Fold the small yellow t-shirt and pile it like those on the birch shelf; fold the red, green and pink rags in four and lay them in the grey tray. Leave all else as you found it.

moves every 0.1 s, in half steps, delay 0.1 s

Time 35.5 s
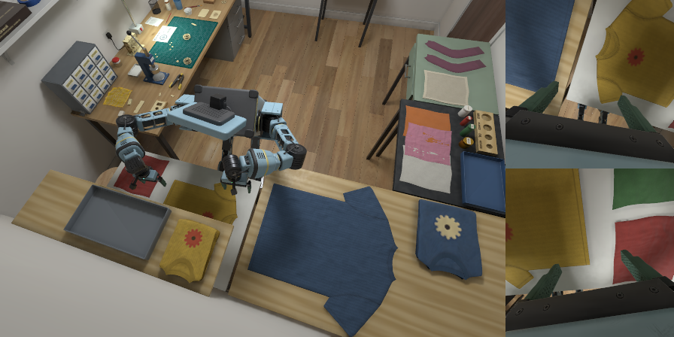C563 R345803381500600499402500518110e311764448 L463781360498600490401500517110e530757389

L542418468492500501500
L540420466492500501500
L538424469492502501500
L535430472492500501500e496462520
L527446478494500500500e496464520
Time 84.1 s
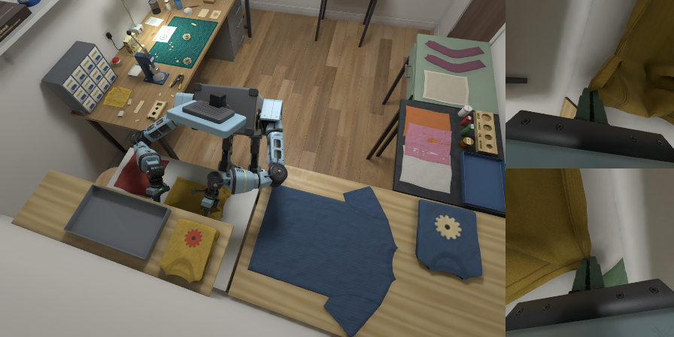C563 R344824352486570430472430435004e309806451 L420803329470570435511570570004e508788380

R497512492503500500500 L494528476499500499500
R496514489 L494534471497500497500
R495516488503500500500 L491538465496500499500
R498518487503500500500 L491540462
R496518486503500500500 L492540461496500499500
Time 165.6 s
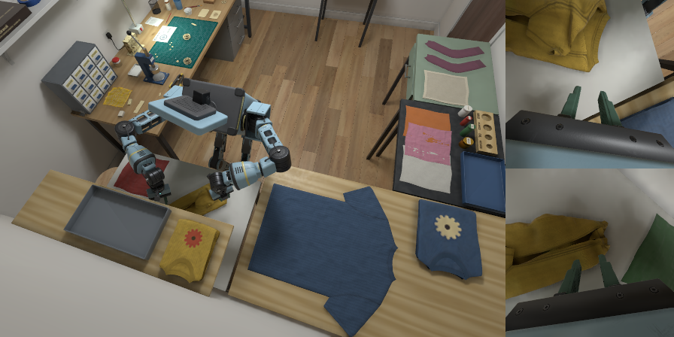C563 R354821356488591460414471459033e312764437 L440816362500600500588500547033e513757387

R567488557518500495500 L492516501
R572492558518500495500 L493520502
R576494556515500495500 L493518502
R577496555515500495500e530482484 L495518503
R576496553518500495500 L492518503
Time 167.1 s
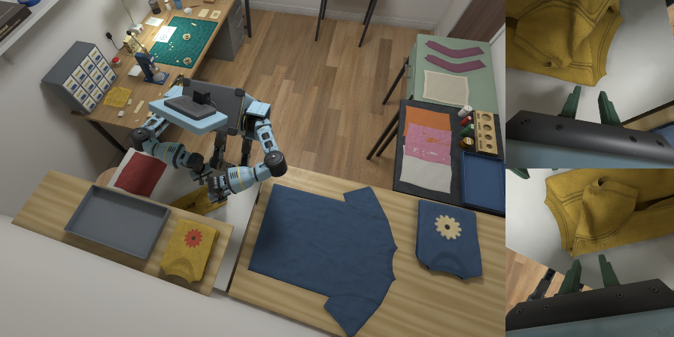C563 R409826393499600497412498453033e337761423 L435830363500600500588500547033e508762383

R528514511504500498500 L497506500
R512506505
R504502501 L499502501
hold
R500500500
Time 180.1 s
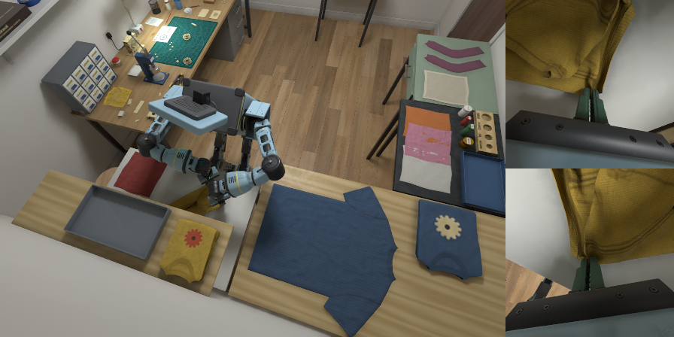C563 R414840395501600499414500450004e342768420 L432839363499600501587500549004e505767381

R481464488496492499500 L491466495503490503500
R478466489494488500500 L490464496503486503500
R477466487494482500500 L493466496502482504500
R472466483494478500500 L490466496500480506500
R468468479495478503500 L490468496499478507500
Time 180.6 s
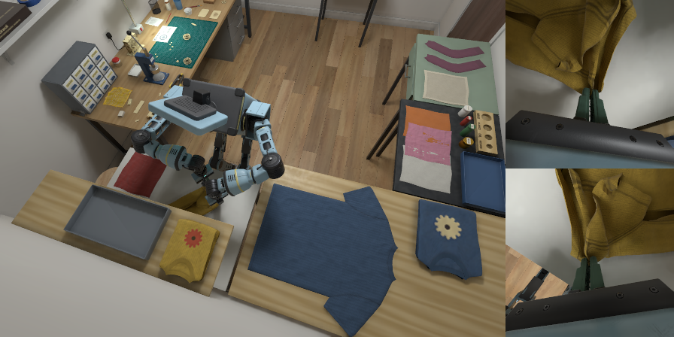C563 R408830392502600494421498438004e336764423 L430830362495600502579502561004e505764382

R466470478495478503500 L490468496499476507500
R466470475492478503500 L491468498499476507500
R464470474492478503500 L490468499496476507500e506480508
R464468474493476502500e477486517 L490470499496476507500e503476508
R466470472492474501500 L489470501496472507500
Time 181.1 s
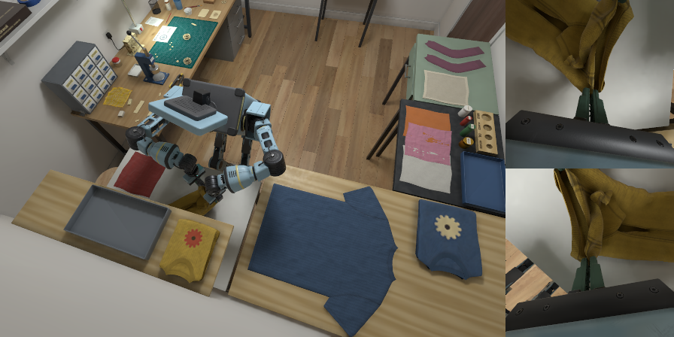C563 R399823386501599489435492425004e331762426 L427822361489599499565508576004e506761383

R466470470489470501500 L487470499495468509500
R467472468487470502500 L486472501495468509500
R467472468487470502500 L486472504495468509500
R470474468489472501500 L488474505493470507500
R473478471492476501500 L489478504493474507500
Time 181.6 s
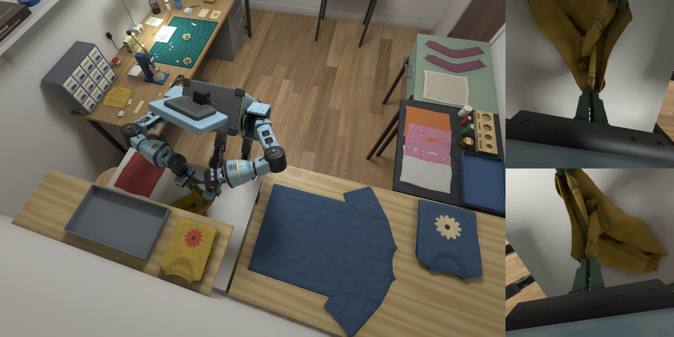C563 R390814377505598479460483410004e323761431 L424814362482598488537518591004e508755386

R480486477494482500500 L490484502496482504500e500500500
R486490485494488500500 L494490500497488503500e500506497
L497496500e501504499
R499498499 L499498501500498500500e501504499
Le501504499
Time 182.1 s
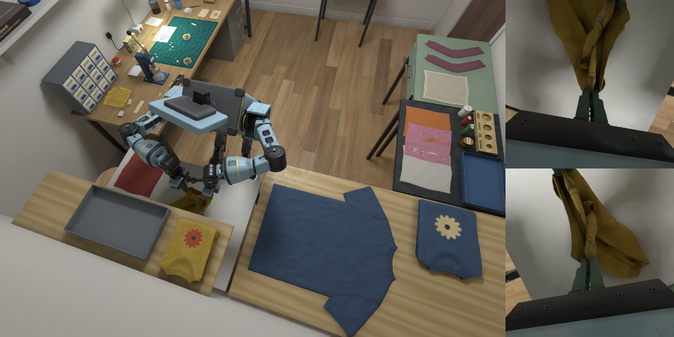C563 R386811373507597476468479407004e320761432 L422811362481597484527521594004e508755386

hold
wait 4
R500498500 L500498500
R500490500e500506497 L500490500e504512496
R500478500e498510496 L500478500e505518491
R500470500e500508494 L501468499499500501500e504514490
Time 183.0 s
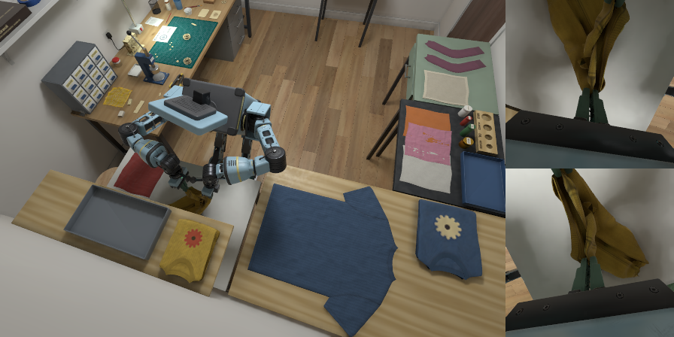C563 R387809373507597476468479407004e320762432 L422809362481597484527520594004e508757385

R500460500e501496496 L500458500e501500493
R500452500e504486498 L500452500e498490496
R500446500e506482500 L500448500e496486496
R500448500e506478500 L500450500e496482499
R500454500499500501500e504476501 L500454500e497478500
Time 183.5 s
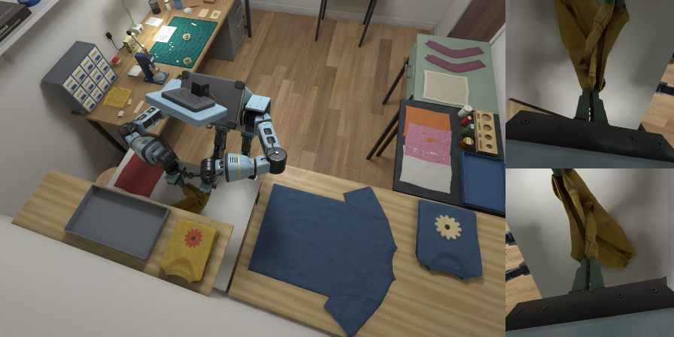C563 R387796373507597476468479407004e322758431 L422796362481597484527521594004e508755384

R500458500e504474501 L500458500e496474499
R500454500e506470502 L499452501e496472502
R500452500e506466502 L499452501e496470502
R500454500e504466504 L500452500497500500500e497468503
R500460500e504470504 L500460500e499474504
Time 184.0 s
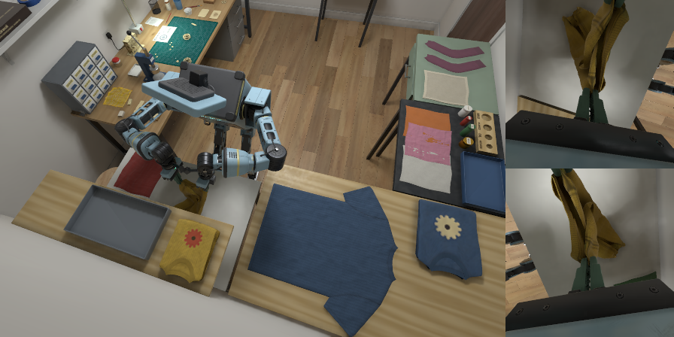C563 R387784373507597475469478408004e323752431 L422784362481597483527521594004e507749384

R499468501e504476504 L500468500e497478503
R500462500e506470505 L501462499e498472506
R500452500e507464507 L500452500e496464507
R500454500e507464507 L501454501e496466507
R500464500e506470508 L500464500e496472507
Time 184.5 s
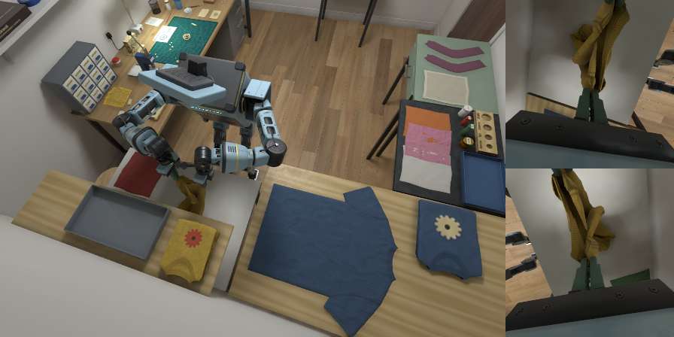C563 R387772373507597475469478408004e325741433 L422771362480597483527522594004e506739386

R500464500499500501500e508470509 L500464500e496472510
R500456500e511464512 L499456501e495466512
R500458503e512464513 L500458500e495466514
R499464501e514470515 L500464500e494472516
R499468499501500499500e515472516 L500468500e494474519
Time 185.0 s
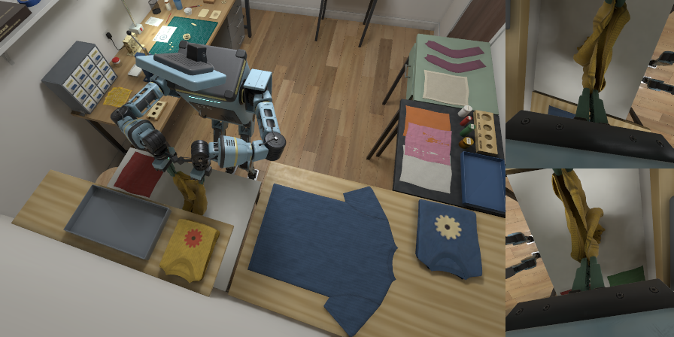C563 R386761373506596474469477408004e328732436 L422761362480597483527522594004e504730389

R501480499e518476519 L500480500e493478520
Re516494512 L500494500501500499500e492496515
R499506499503500500500 L500504497503500500500e492512506
Le494516498
hold
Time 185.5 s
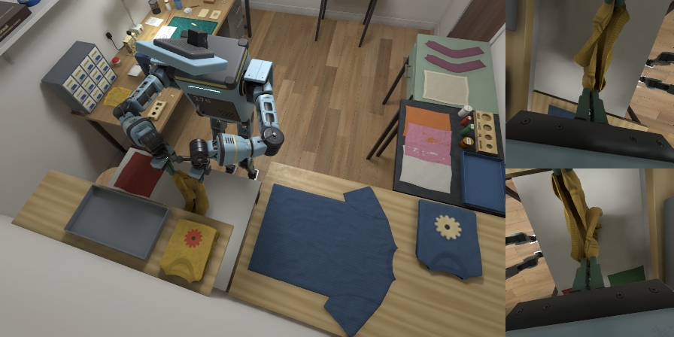C563 R386760373507597477469480407004e331731438 L422760362481597485527520594004e502730392

R501490501
hold
hold
hold
hold
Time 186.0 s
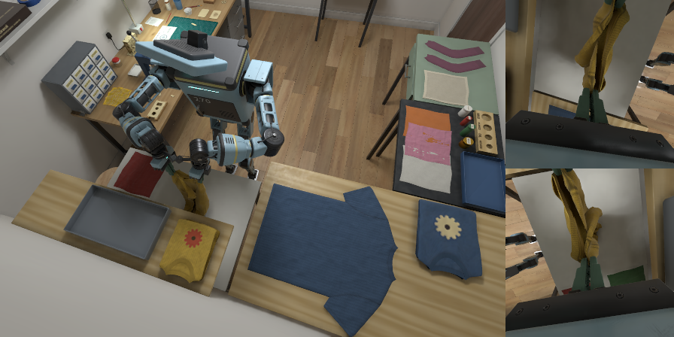C563 R386759373507597476469480407004e331730438 L422759362481597484527521594004e503730392

R499488499497500500500 L500488500497500500500
R500478497496500502500 L500478497496498502500
R498464496493500502500 L498466496493498502500
R498456493492502503500 L498456493493498502500
R497448492492502503500 L497448492490498502500
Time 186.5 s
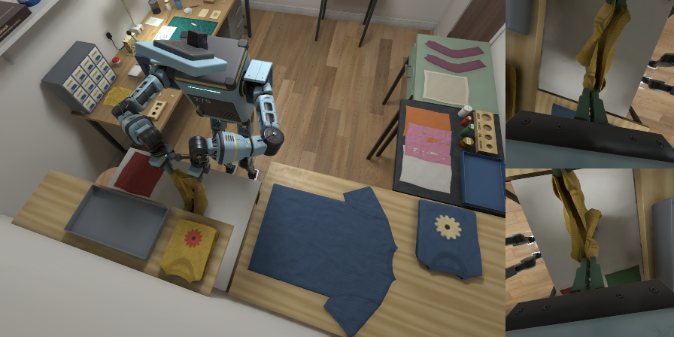C563 R386754372506596473469476408004e331728438 L422754361480596481526524594004e502728392

R497446492489502504500 L495446490489498504500
R497444492489502504500 L498446490489498504500
R497444492489502504500 L498444490490498502500
R498448490490500502500 L498448490492498503500
R497456492492500503500 L497456492492500503500
